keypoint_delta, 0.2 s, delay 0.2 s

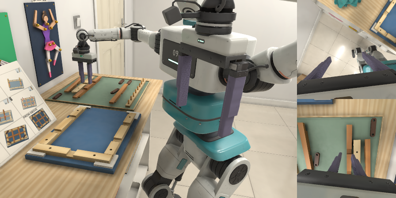R -343 467 1254, 1 100 0, -94 1 34, 39. L 117 224 429, 0 100 0, -46 0 89, 128. Base. Camera 537, 1 41 91, 100 -3 0

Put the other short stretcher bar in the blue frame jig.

R461514556500500511495499491 L500500500
